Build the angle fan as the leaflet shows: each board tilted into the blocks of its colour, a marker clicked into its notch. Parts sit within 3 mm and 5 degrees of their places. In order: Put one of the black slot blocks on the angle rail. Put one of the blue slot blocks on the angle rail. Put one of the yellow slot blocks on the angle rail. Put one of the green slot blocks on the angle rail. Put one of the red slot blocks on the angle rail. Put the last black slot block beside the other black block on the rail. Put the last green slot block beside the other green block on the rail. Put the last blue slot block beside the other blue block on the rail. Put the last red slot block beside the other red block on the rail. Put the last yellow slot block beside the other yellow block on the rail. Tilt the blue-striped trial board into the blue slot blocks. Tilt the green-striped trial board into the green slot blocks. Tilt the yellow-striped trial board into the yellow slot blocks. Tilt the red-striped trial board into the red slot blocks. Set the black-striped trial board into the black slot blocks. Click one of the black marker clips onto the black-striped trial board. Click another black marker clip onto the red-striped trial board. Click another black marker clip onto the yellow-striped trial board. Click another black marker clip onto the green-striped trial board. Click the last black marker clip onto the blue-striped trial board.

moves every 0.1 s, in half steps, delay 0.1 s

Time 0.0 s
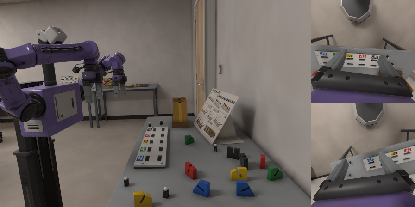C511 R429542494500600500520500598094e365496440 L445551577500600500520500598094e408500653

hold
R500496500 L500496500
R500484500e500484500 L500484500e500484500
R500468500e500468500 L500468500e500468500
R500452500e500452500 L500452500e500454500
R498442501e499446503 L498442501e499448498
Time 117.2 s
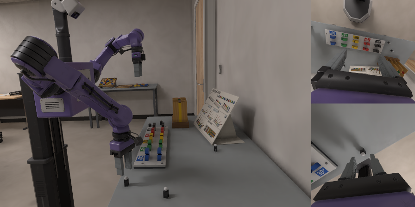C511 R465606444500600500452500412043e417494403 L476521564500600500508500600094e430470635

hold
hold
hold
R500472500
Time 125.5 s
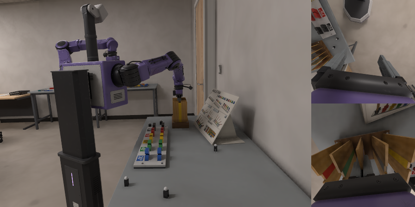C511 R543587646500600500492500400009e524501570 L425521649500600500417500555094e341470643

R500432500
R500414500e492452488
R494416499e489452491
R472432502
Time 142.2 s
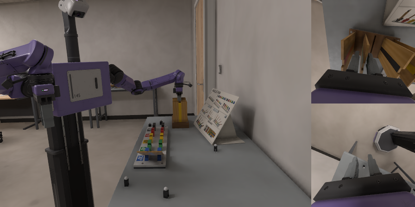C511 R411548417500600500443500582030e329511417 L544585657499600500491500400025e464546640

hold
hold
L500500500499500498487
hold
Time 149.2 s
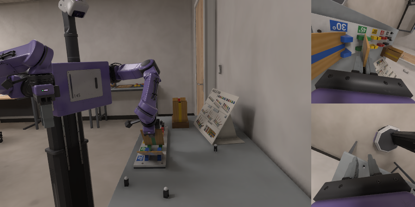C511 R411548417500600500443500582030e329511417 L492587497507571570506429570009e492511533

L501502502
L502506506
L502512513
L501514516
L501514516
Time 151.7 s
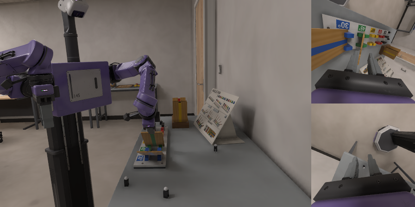C511 R411548417500600500443500582030e329510417 L493577489507571570504430571030e487505529

L577458598480452460500
L580470617475438449500e585478655
L578482628473428446500e576496671
L573490632472422444500e558508681
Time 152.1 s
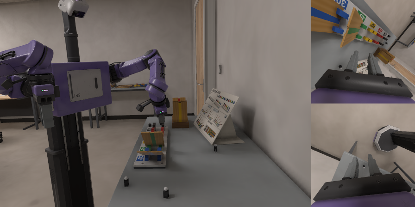C511 R411548417500600500443500582030e329511417 L505569504506577563471441575030e499498548

L570496634474418448500e537516678
L565500635473416450500
L562502637473414453500
L561504638472412456500
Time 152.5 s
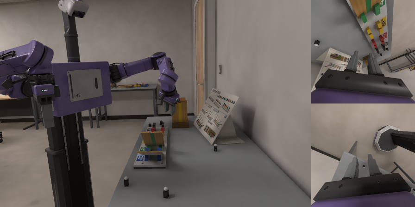C511 R411548417500600500443500582030e329511417 L518567527504586551423470556030e507500580

L556504641473410458500
L554504642474408462500
L548502644473404465500
L543500645474402469500
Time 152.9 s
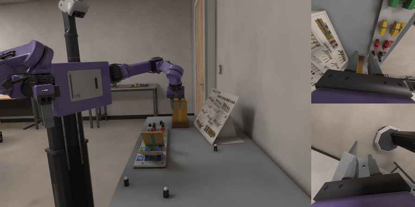C511 R411548417500600500443500582030e329511417 L528568552503593538400500509030e502507611

L537498647475400474500
L533496647474400476500
L528494648474398479500
L524494648474396484500e402548572
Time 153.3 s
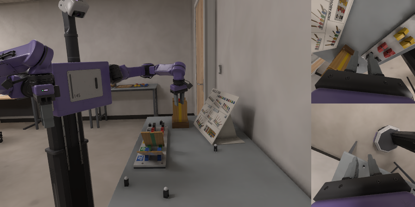C511 R411548417500600500443500582030e329511417 L535567577502597522415513450030e486516633

L521492651476394490500
L518492650477396494500
L514494641481414496500
L511498626487438499500
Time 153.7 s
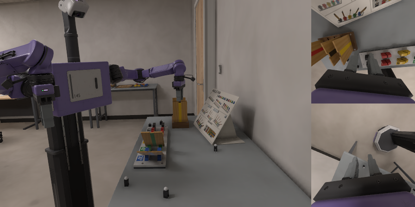C511 R411548417500600500443500582030e329511417 L539566603500600506463506407030e469524644

L507508595493464500500
L505518560
L502518528
hold
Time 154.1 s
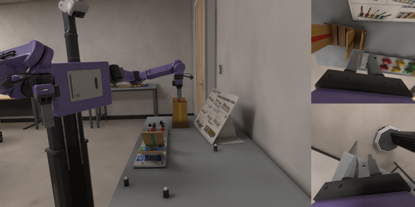C511 R411548417500600500443500582030e329511417 L540567621500600499491499400030e462528647

hold
hold
L502522503502500499496
L506546505502500499495
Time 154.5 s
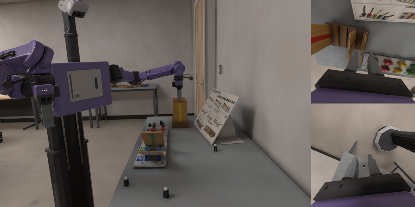C511 R411548417500600500443500582030e329511417 L541568623500600500491500400030e462528647

L505564504
L504568502
L501564502500500500500
L500556500
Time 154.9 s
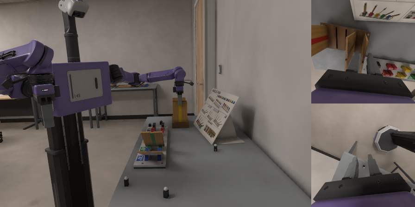C511 R411548417500600500443500582030e329511417 L541579623500600500491500400025e461531647

L500542500
L499528498500500500488
L500514500
L500506500
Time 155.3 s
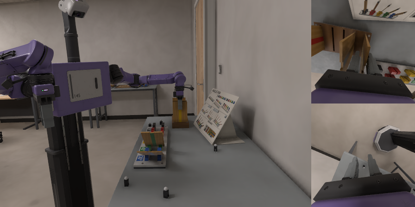C511 R411548417500600500443500582030e329511417 L541586623499600501491501400013e461533646

hold
L500500500500500500487
hold
hold
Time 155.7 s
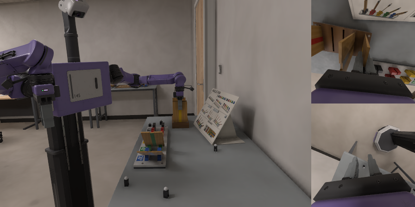C511 R411548417500600500443500582030e329511417 L541587623499600500491500400009e461533646

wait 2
L500498500
L500494500
L500476500
L500456500
L500442500
L499438498
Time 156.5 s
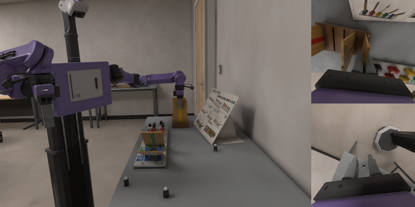C511 R411548417500600500443500582030e329511417 L542583623500600500491500400009e461532646

L499440498
L497444495502500499500
L487456475507500500500
L477468448514500500500
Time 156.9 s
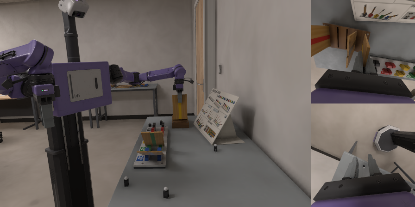C511 R411548417500600500443500582030e329511417 L541573623500600501491501400009e462529647

L462480412526500499500
L451488383532500497500
L442498365535500498500
L440504359532500497500
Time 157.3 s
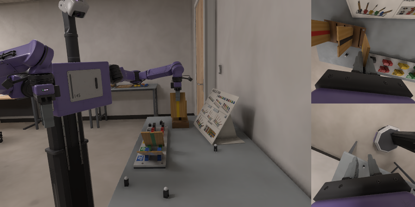C511 R411548417500600500443500582030e329511417 L536568610501599514491514401009e465526646

L439510358528500498500
L439510358525500497500
L439506358523500499500
L436498357521500498500
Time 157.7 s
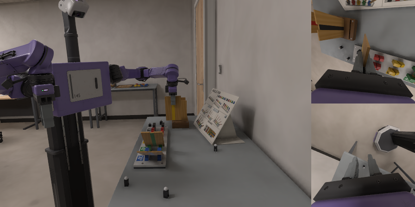C511 R411548417500600500443500582030e329511417 L525569585503594533492533406009e480520638

L435492355517500500500
L433488357514500500500
L431488356513498501500
L427492358512498499500e564482345
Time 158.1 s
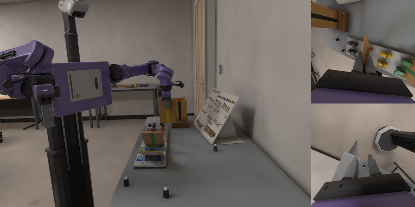C511 R411548417500600500443500582030e329511417 L514569559504590544492545411009e498510617

L427500361507500500500e547502346
L428510367504500499500
L439518394
L455524427
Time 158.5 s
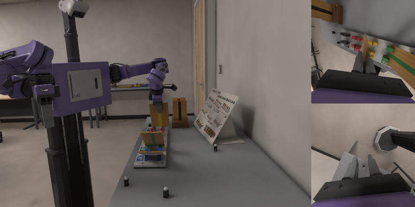C511 R411548417500600500443500582030e329511417 L501568535505586550493550414009e508508590

L476536473
L493544505
L501536516
hold
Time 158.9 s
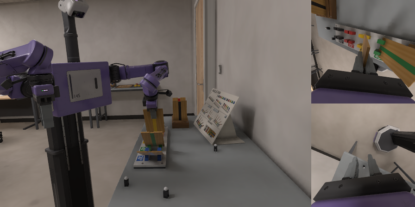C511 R411548417500600500443500582030e329511417 L495574526505586550493550414009e509513580

L502504503
hold
hold
L501506504501500502500
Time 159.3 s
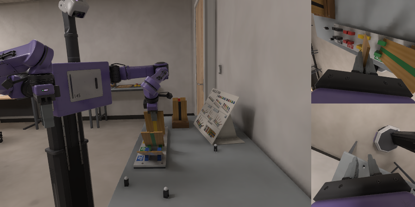C511 R411548417500600500443500582030e329511417 L496576528504587550493550414009e509514582

L501512509
L500516510
L501516509
L501514509
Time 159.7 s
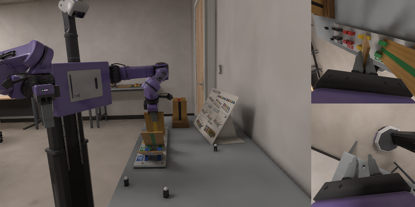C511 R411548417500600500443500582030e329511417 L496578529504586550493550414009e509515582

L501514509
L500516510
L500514510
L500510507
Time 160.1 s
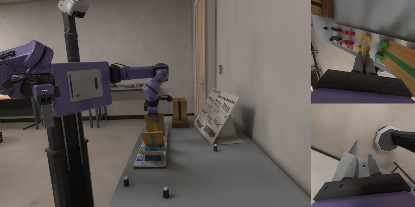C511 R411548417500600500443500582030e329511417 L496581530504586550492550414009e509517584

hold
L500500500
hold
hold
L501506504
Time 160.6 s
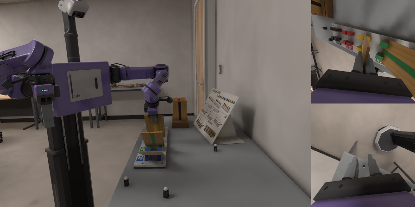C511 R411548417500600500443500582030e329511417 L496582531504586550493550414009e509517584

L501514509
L501520512
L501518512
L501514509
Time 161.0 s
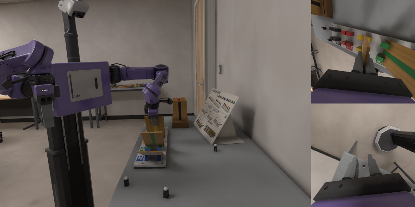C511 R411548417500600500443500582030e329511417 L496585533504586550493550414009e509518585

L499508506
hold
L498500501500500500521
L500500500
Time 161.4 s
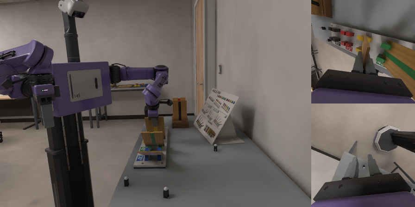C511 R411548417500600500443500582030e329511417 L496586533504586550493550414009e509519586

hold
hold
hold
L499498498
L499492496
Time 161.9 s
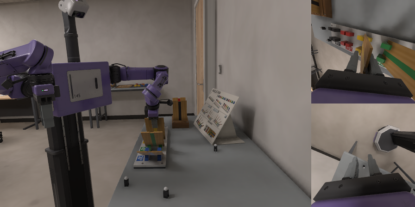C511 R411548417500600500443500582030e329511417 L496586533504586550493550414030e509519586

L499470484
L499444470
L496428459
L499426460
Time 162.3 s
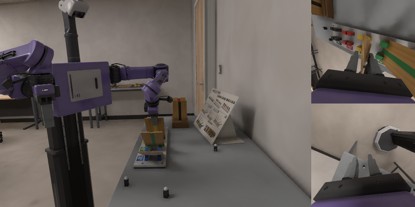C511 R411548417500600500443500582030e329511417 L496580530504587550493550414030e509517584

L510436483
L529444514
L554452558
L575458589
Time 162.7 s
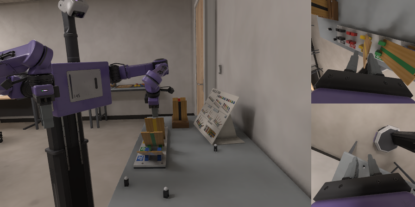C511 R411548417500600500443500582030e329511417 L499568528504586550492550414030e509509582

L588474614498498501500
L590490625e468494626
L588502631498500501500e459508625
L584508634497502499500e452520620
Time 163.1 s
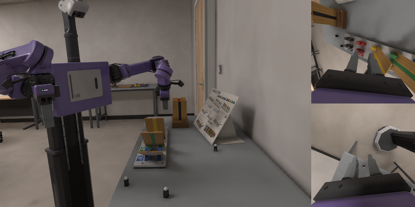C511 R411548417500600500443500582030e329511417 L514564548503587549493549413030e505504601

L578510638496502501500
L572510640494500499500
L565508645494500499500
L561504645493500500500
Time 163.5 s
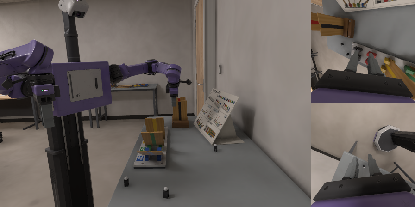C511 R411548417500600500443500582030e329511417 L527566572503589545492545411030e495509622

L553502648493500500500
L547500650490500500500
L541498651490500500500
L536498655488500501500e422550546
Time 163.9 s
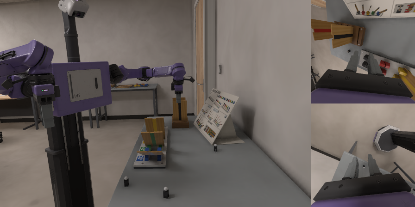C511 R411548417500600500443500582030e329511417 L537566598502592539492539408030e481520637

L531496655488500501500e428538537
L525496657486500500500e437530529
L521496655483502500500
L517498656481502501500
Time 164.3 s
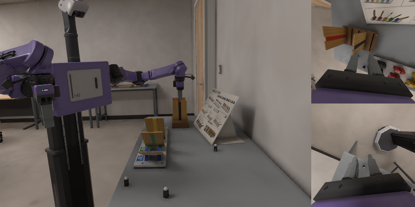C511 R411548417500600500443500582030e329510417 L542565625501595530492530405030e468528644

L514498655477500501500
L512498652472500502500
L511500643467500501500
L507504626467500501500
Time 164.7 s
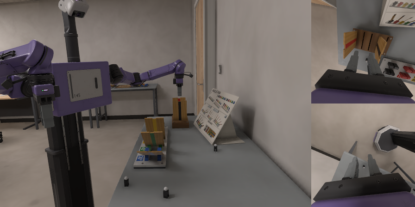C511 R411548417500600500443500582030e329511417 L544565652500599514491514401030e463531646

L503514593477500501500
L502522559488500501500
L502518528
hold
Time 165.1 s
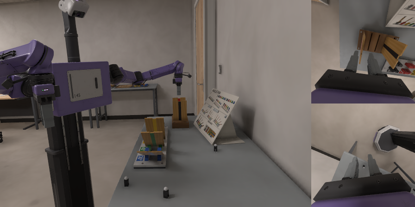C511 R411548417500600500443500582030e329511417 L545568668499600500491500400030e466529645

hold
hold
hold
L500524500501500497496
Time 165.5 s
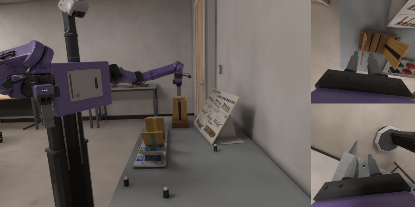C511 R411548417500600500443500582030e329510417 L545568668499600500491500400030e466529645

L502546499501500497495
L502564499
L502566499500500500500
L500564500
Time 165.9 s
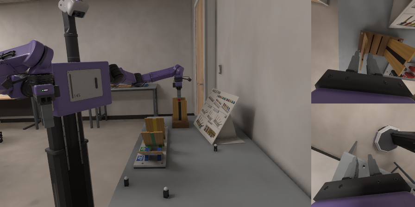C511 R411548417500600500443500582030e329510417 L545576668500600501491501400025e465532645

L500556500
L500540500
L500528500500500500488
hold
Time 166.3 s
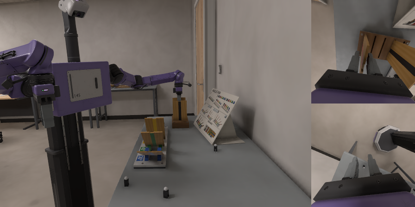C511 R411548417500600500443500582030e329510417 L545585668500600501491501400025e465536644

L500506500
hold
L500500500500500500487
hold
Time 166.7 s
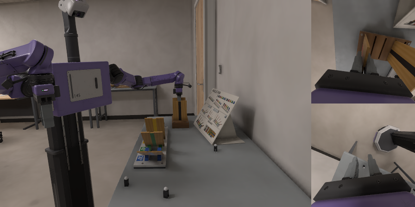C511 R411548417500600500443500582030e329510417 L545587668500600501491501400009e465536644

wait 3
L500498500
L498492501
L500466500
L500438500
L499416498
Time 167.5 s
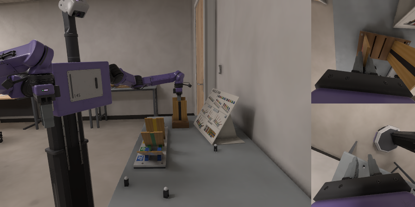C511 R411548417500600500443500582030e329510417 L545585668500600500491500400009e465536644

L499412498
L499418498
L500430500500500500500
L502454499
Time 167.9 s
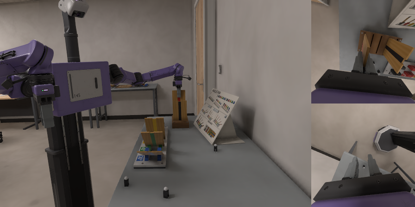C511 R411548417500600500443500582030e329510417 L545570668500600501491501400009e466530645

hold
hold
hold
B500500501
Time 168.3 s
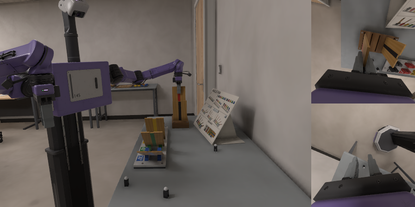C511 R411548417500600500443500582030e329510417 L545565668500600501491501400009e466528645

B497500509
B491500524
R499500503 L495500503 B484499542
L491500508 B478499557
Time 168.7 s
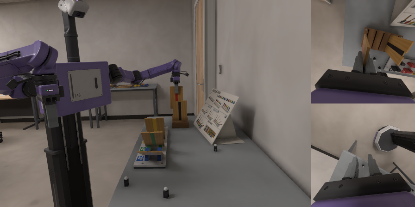C511 R415548419500600501440500580030e331511416 L538565675500600501495501400009e462528648

R497496507 B475499566
L495500506 B473498569
B474498568
B476499561
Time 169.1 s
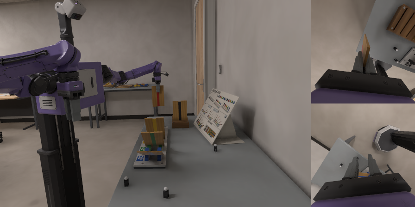C511 R429548433500600500425500567030e346510413 L499565709500600500515500401009e433528665

L502496496 B481499549
R501502497 B486499536
L505498497 B493500519
R502502496 L507500495
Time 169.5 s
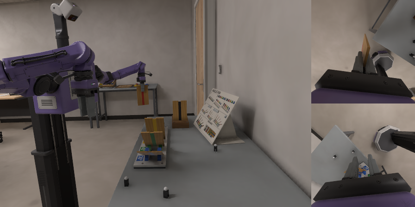C511 R436547444500600500417500556030e359510413 L469565726500600500528500404009e406528675

L508500494
hold
R497500499
hold
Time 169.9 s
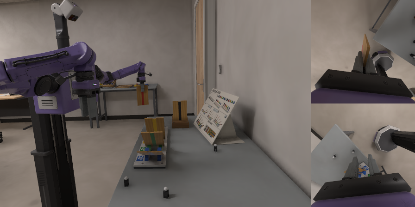C511 R436548443500600501417500556030e359510413 L471565725500600501528501404009e405528676

hold
hold
hold
L507504464
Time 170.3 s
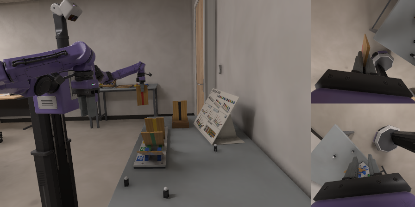C511 R436548443500600500417500556030e359511413 L470565726500600501528501404009e405528676

L512510426502502499500
L520516384504506499500
L525518364506510501500
L528520350506512501500
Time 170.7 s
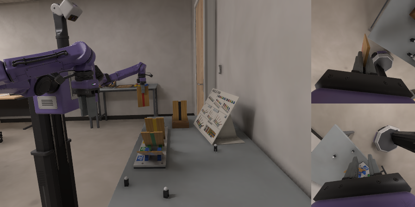C511 R436548443500600500417500556030e359511413 L473567712500600503526503403009e400532675

L529520347507512500500
L529520347507512500500
L527520348507512500500
L529520347507512500500
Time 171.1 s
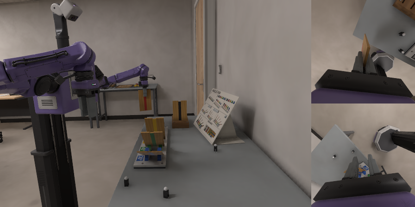C511 R436548443500600500417500556030e359511413 L478570686500600508518508402009e397536674

L529520347507512500500
L529516347507512500500e550500499
L527512345506512501500
L527506345506512501500
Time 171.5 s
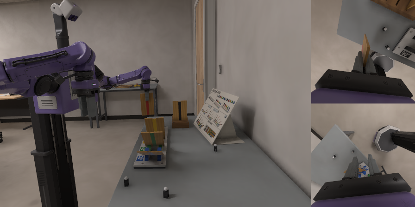C511 R436548443500600500417500556030e359511413 L483574659501599514511514402009e402537674

L527500345506512501500
L527488345506512498500
L525478349506510498500
L523472353506508498500e622316448
